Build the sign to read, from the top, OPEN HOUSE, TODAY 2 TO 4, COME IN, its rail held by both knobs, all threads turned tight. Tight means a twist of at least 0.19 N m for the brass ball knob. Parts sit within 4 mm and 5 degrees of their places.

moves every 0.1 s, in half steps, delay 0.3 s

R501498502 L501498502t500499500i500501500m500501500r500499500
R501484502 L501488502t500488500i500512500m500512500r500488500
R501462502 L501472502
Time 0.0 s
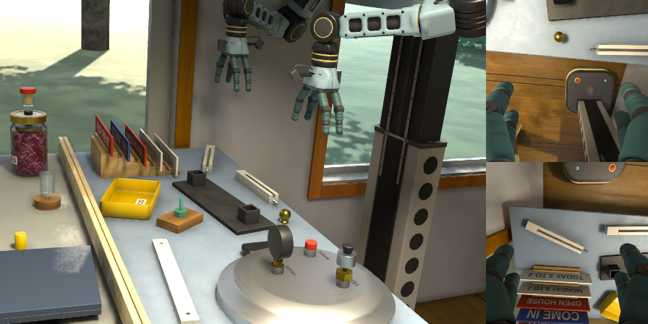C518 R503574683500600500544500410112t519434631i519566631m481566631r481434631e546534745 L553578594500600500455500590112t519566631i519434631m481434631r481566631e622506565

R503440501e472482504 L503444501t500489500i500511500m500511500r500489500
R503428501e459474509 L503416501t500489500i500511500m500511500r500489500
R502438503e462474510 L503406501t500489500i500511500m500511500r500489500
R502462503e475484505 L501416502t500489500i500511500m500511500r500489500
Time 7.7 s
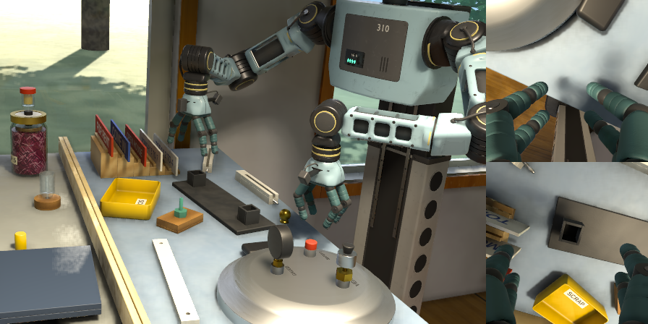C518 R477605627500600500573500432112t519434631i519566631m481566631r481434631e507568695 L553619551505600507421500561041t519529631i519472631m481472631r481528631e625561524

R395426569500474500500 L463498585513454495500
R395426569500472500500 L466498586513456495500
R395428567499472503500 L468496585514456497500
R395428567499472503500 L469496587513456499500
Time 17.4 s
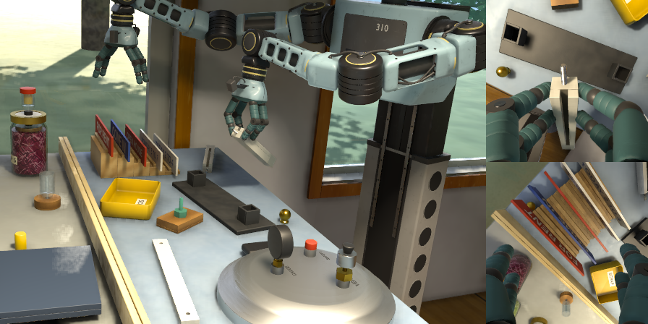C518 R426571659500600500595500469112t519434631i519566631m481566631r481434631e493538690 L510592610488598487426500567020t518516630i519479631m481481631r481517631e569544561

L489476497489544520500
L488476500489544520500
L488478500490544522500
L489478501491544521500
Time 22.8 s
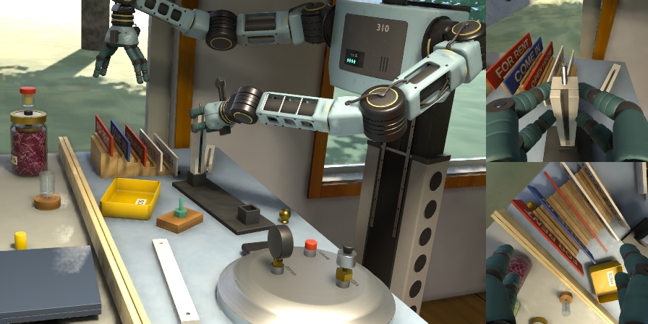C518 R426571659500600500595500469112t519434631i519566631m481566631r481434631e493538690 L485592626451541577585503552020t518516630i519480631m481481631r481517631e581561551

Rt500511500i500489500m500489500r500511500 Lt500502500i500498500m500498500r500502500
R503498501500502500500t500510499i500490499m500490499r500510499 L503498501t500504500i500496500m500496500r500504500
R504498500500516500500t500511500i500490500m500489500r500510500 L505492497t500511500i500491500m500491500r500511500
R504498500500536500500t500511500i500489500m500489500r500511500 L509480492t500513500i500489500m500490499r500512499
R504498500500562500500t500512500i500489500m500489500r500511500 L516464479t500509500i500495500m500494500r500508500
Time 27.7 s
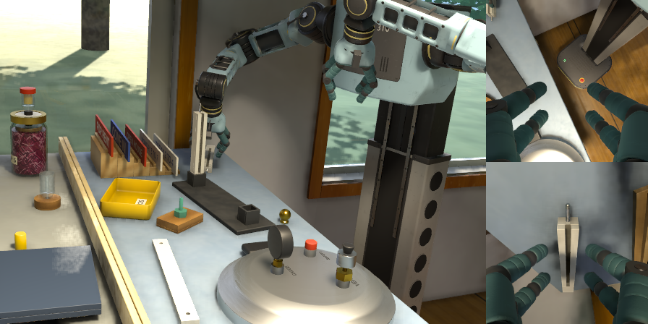C518 R489621668501592540400500501040t519472631i519528631m481528631r481472631e510553717 L564555576503591542600500494043t518530631i519470631m481470631r481530631e627525515

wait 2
R502504499
R500512500503500501500
R500526500
R501536502
R503546501
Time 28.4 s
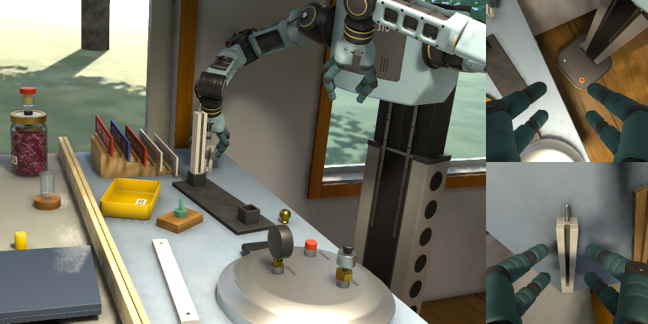C518 R489622668501592540400500501040t519472631i519528631m481528631r481472631e510553717 L564555576503591542600500494043t518530631i519470631m481470631r481530631e627525515

R503546501
R503540501
R503528501
R503516501
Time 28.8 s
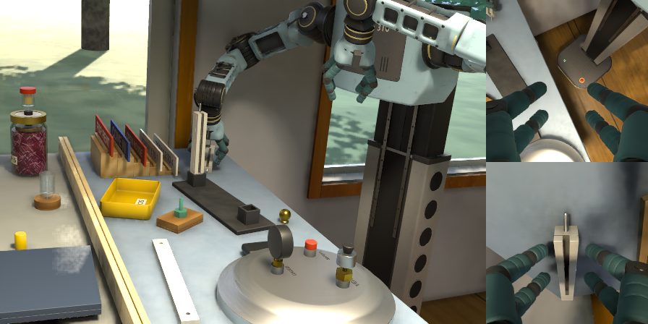C518 R489628668501591541400500501040t519472631i519528631m481528631r481472631e510556716 L564555576502591542600500494043t518530631i519470631m481470631r481530631e627525515

hold
hold
hold
hold
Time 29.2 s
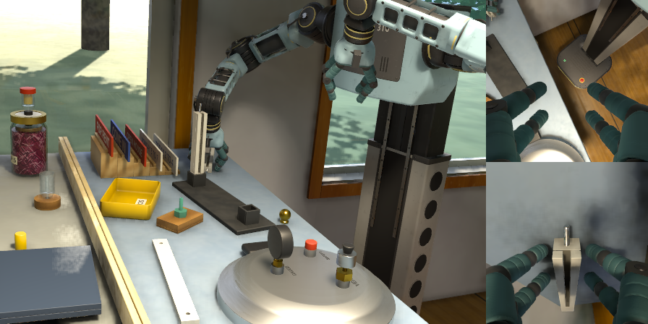C518 R489632668501591541400500501040t518472631i519528631m481528631r481472631e511558715 L564555576502591542600500494043t518530631i519470631m481470631r481530631e627525515

Rt500505500i500495500m500495500r500505500
hold
Rm500495500r500505500
R501502502t500505500i500495500m500495500r500505500
Rt500505500i500495500m500495500r500505500
Rt500506500i500495500m500495500r500505500
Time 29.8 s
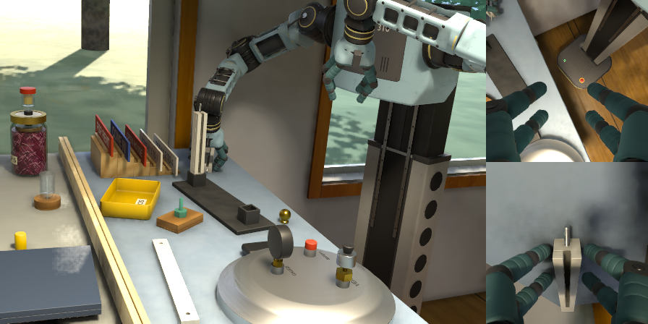C518 R489632668501591541400500501034t518475631i519525631m481525631r481476631e511558715 L565555575502591542600500494043t518530631i519470631m481470631r481530631e627525515

Rt500506500i500495500m500495500r500505500
Rt500506500i500495500m500501500r500500499
Rt500502499i500498499m500498499r500502499
Rt501512495i500481493m500480493r500519493
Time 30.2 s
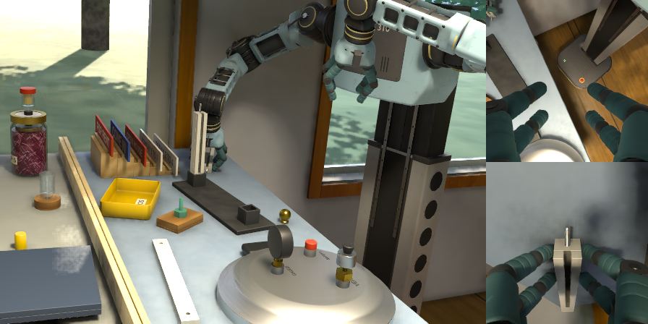C518 R489632668500591541400500501025t518480632i519521631m481521631r481480631e511558715 L565555575502591542600500494043t518530631i519470631m481470631r481530631e627525515

Rt501523489i500465482m500464481r500535482
Rt500530483i500456471m500456470r500543471
R503498501
R503492501t500528485m500457471
R503476501
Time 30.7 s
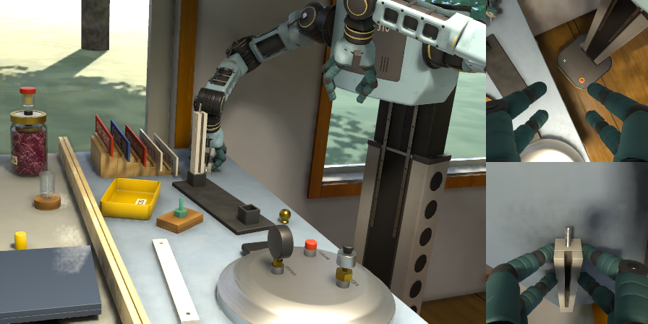C518 R489632668500591541400500501021t519483630i519520631m481519631r481482631e511558715 L564555575503591542600500494043t518530631i519470631m481470631r481530631e627525515

R502454499t500523489i500463479m500463478r500536479
R502428496498500501500t500519491i500467483m500467482r500531483
R504402491496498500500
R506382487493498499500t500522489i500463479m500463478r500535479
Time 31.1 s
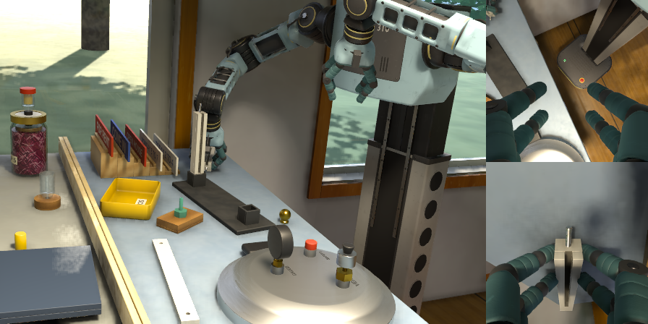C518 R489630668500591541400500501020t519483630i519520631m481519631r481483630e511558715 L564555576503591542600500494043t518530631i519470631m481470631r481530631e627525515

R506368483493496499500t500525488i500460476m500460475r500539476
R508362477490496499500t500528485i500457471m500457470r500542471
R511362471486496499500
R514368460481494499500e484458500
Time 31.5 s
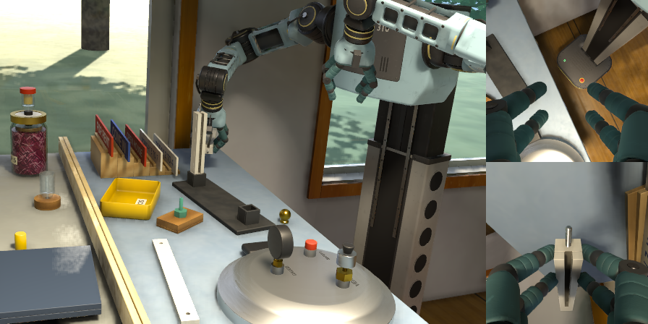C518 R489615666500592538400500500020t519483630i519520631m481519631r481482630e510552718 L564555576503591542600500494043t518530631i519470631m481470631r481530631e627525515

R518380446474490499500r500542472e483462494
R520394431467488498500e482474489
R523406420461486497500e482482485
R526418412458484494500e481490479
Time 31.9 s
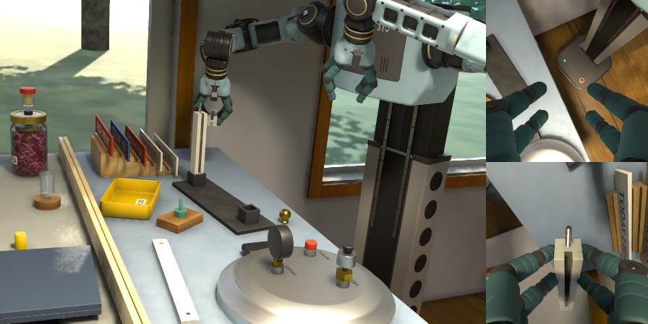C518 R491594661499595530400499497020t519483630i519519631m481519631r481483630e508545719 L564555576503591542600500494043t518530631i519470631m481470631r481530631e627525515

R525426407455484494500e482498476
R527440406453484495500
R528456404452484493500
R528474404452484493500
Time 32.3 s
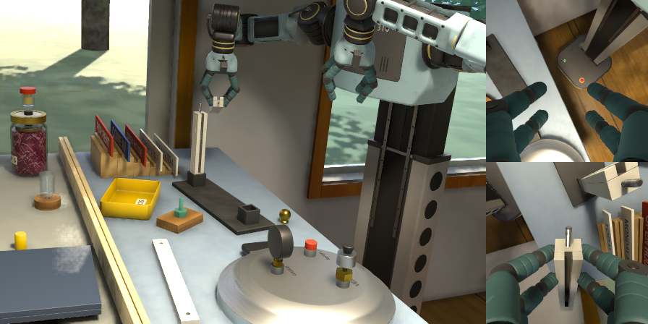C518 R494579648499600509401500489020t519483630i519519631m481519631r481483630e505541717 L564555576503591542600500494043t518530631i519470631m481470631r481530631e627525515

R528488404453482490500
R528500404453482490500
R528506404452482488500
R526508405452484488500e503546477
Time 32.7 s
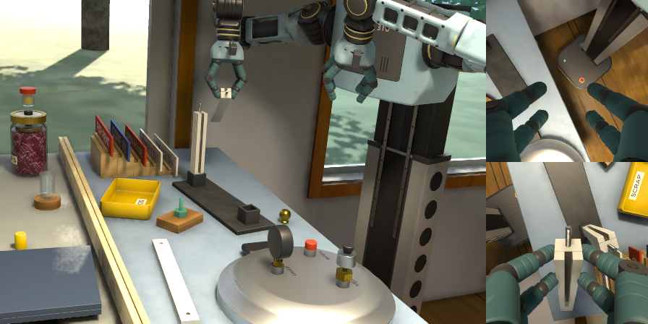C518 R498573632503599484402500481020t519483630i519519631m481519631r481483630e503542713 L564555576503591542600500494043t518530631i519470631m481470631r481530631e627525515

R527508406453484486500
R527510406453484486500
R528510404454484485500
R528510404454484485500
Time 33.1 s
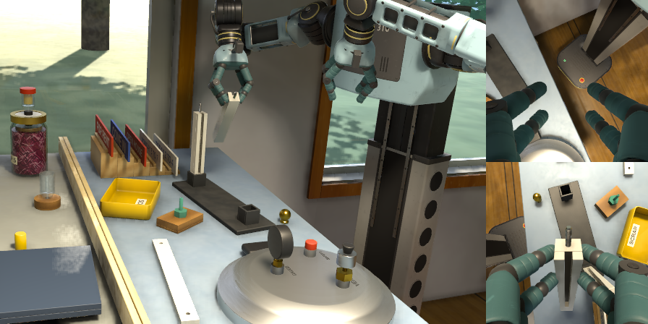C518 R502574618511593464404500472020t519483630i519519631m481519631r481483630e503548710 L564555576503591542600500494043t518530631i519470631m481470631r481530631e627525515

R528512404454484485500
R529512405453484483500t500527486
R529512405455486482500
R529512405457486481500
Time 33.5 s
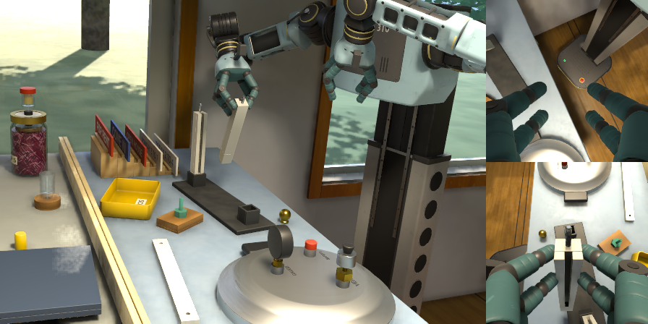C518 R507575601524578442407501462020t519483630i519519631m481519631r481483630e504556705 L564555575502591542600500494043t518530631i519470631m481470631r481530631e627525515

R528514408459486480500
R526518416461486481500
R520520431468490484500
R515522450477492488500
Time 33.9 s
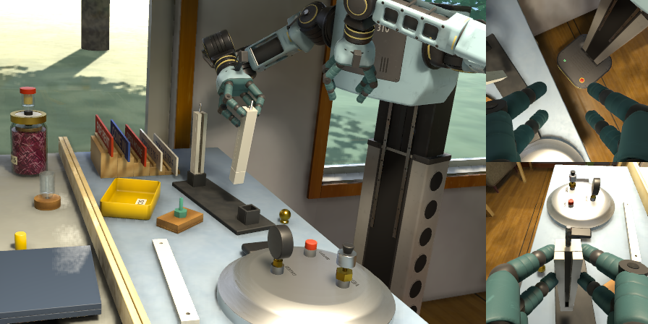C518 R512577585537559428411500454020t518483630i519519631m481519631r481483630e507566698 L564555576502591542600500494043t518530631i519470631m481470631r481530631e627525515

R511520471
R508514486492498498500
Rt500522490i501463478m501462477r501536479
Rt500519492i501467482m501466481r501531483
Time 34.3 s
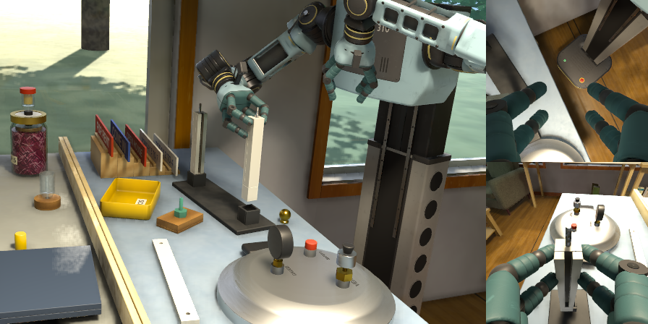C518 R515580575547543423414500449020t518483630i519519631m481519631r481483630e511574689 L564555575502591542600500494043t518530631i519470631m481470631r481530631e627525515

Rm501466481r501531483
Rm501466481r501532483
hold
hold
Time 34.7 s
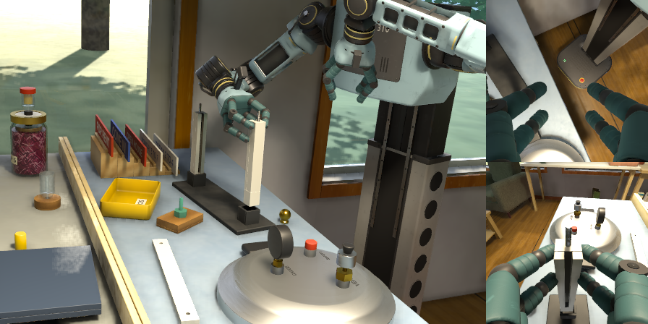C518 R516581573547541422415500448020t518483630i519520631m481519631r481482630e512576688 L564555575502591542600500494043t518530631i519470631m481470631r481530631e627525515

R501500502
R501502502
R501506502501502502500
R501508502499504503500
R501512502t500520491i501465480m501464479r501534481
R501516502499502503500t500523490i501462477m501461476r501537478
R501520502t500526488i501459473m501458472r501540474
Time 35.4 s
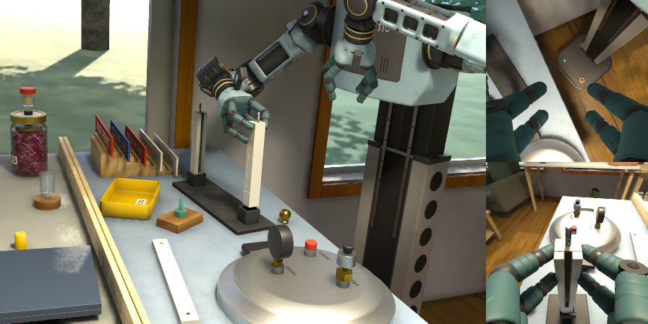C518 R516582573547541422414499449021t518483630i519520631m481519631r481482630e512576688 L564555575502591542600500494043t518530631i519470631m481470631r481530631e627525515

R501524502t500527487i501457471m501456470r501542472
R503528501t500527486i501457471m501457469r501542472
R503530501i501457471m501457469
R503530501
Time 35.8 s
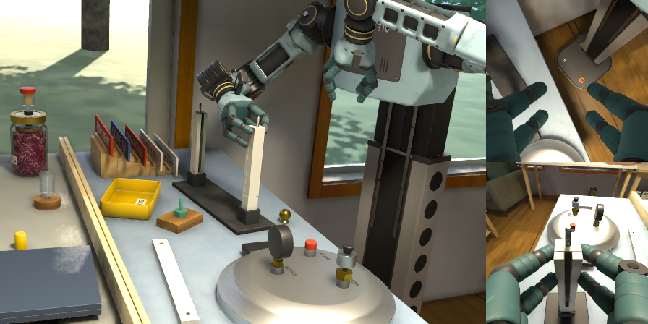C518 R516584573545542421414498450020t518483630i519519630m481519631r481483630e513576689 L564555575502591542600500494043t518530631i519470631m481470631r481530631e627525515

R501528502
R501522502
R501516502
hold
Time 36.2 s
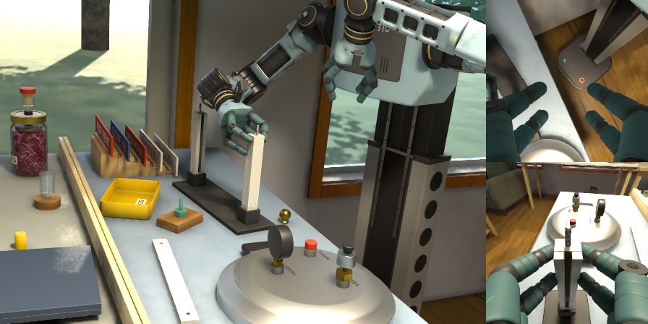C518 R516589573545542421414498450020t518483630i519519630m481519631r481482630e514578689 L564555575502591542600500494043t518530631i519470631m481470631r481530631e627525515

R501504502
hold
hold
R501502502t500521491i501466481m501465480r501534481
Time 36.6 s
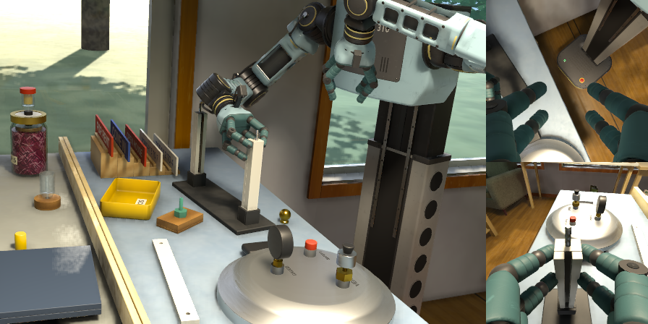C518 R516592573545541421414498450020t518483630i519519630m481519631r481482630e515578689 L565555575502591542600500494043t518530631i519470631m481470631r481530631e627525515

R501500502t500507498i500487496m500487496r500513496
Rt500499500i500501500m500501500r500499500
R501498502t500497500i500503500m500503500r500497500
R500492504t500495500i500505500m500505500r500495500
R496486509t500491500i500508500m500508500r500491500
R492472518i500506500
R487458526m500504500r500495500
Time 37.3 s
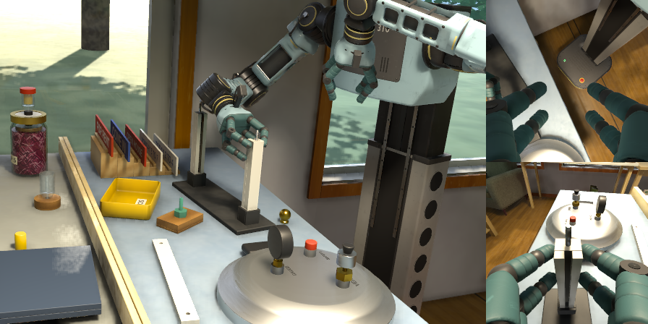C518 R516592573545541421414498450025t519481630i519522631m481521631r481480631e515578689 L564555575502591542600500494043t518530631i519470631m481470631r481530631e627525515

R485442534i500501500
R482430538
R483426535t500500501
R486430531
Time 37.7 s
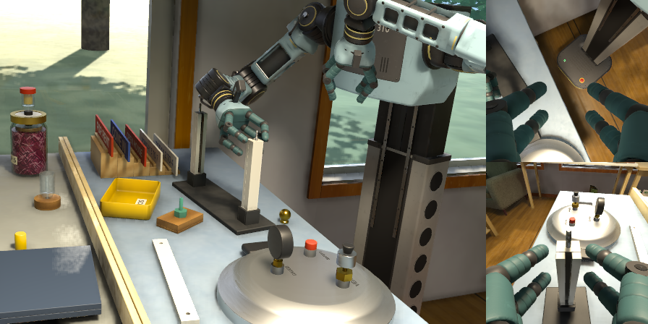C518 R515589575545542421414498450039t519473631i519528631m481528631r481473631e514577691 L564555575502591542600500494043t518530631i519470631m481470631r481530631e627525515

R491444521
R495460512
R499476505
hold
